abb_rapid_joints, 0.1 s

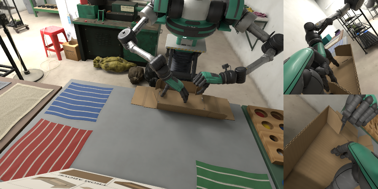R joints 60 34 -60 87 -92 70 127, 500 -52 816, 1 1 -100, -4 100 1, 96, tips 15 -12 123, 21 104 125, 4 108 125, -12 107 121, -28 104 102. L joints 62 57 -76 103 -37 34 94, 456 39 867, 9 -57 -82, -11 81 -58, 18, tips -4 -8 121, 20 -42 64, 5 -40 64, -9 -38 59, -21 -38 54. Torso joints 230. Base. Camera 1157 -123 1357, -75 -12 -65, -19 98 5
T_ROB_R: MoveAbsJ [60.0,34.4,-59.5,87.5,-92.3,69.6,126.9], vmax, fine, tool0;
T_ROB_R: g_MoveTo 96.0;
T_ROB_R: Set_thumb [14.8,-12.3,123.0];
T_ROB_R: Set_index [21.1,104.3,124.7];
T_ROB_R: Set_middle [4.3,107.9,125.1];
T_ROB_R: Set_ring [-12.3,106.9,121.5];
T_ROB_R: Set_little [-28.0,104.4,102.2];
T_ROB_L: MoveAbsJ [62.1,56.7,-76.3,103.3,-36.9,34.5,94.4], vmax, fine, tool0;
T_ROB_L: g_MoveTo 17.6;
T_ROB_L: Set_thumb [-3.7,-8.3,120.9];
T_ROB_L: Set_index [20.1,-41.6,64.0];
T_ROB_L: Set_middle [5.4,-40.1,64.2];
T_ROB_L: Set_ring [-9.4,-37.7,59.1];
T_ROB_L: Set_little [-20.9,-38.2,54.4];
Set_torso [229.7];
Set_base [0.0,0.0,0.0];

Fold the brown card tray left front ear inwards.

T_ROB_R: MoveAbsJ [60.2,34.1,-60.3,87.0,-93.1,70.3,127.2], vmax, fine, tool0;
T_ROB_R: Set_thumb [14.4,-12.2,122.8];
T_ROB_R: Set_index [21.2,105.4,124.1];
T_ROB_R: Set_middle [5.1,100.2,127.1];
T_ROB_R: Set_ring [-12.6,106.8,121.3];
T_ROB_R: Set_little [-27.9,104.4,102.3];
T_ROB_L: MoveAbsJ [62.1,57.6,-76.0,103.7,-36.6,34.3,94.7], vmax, fine, tool0;
T_ROB_L: g_MoveTo 16.1;
T_ROB_L: Set_thumb [-2.5,-10.0,121.0];
T_ROB_L: Set_index [20.2,-41.1,64.4];
T_ROB_L: Set_middle [5.5,-39.7,64.3];
T_ROB_L: Set_ring [-9.8,-37.4,58.9];
T_ROB_L: Set_little [-20.6,-37.7,54.7];
Set_base [0.1,0.0,0.0];
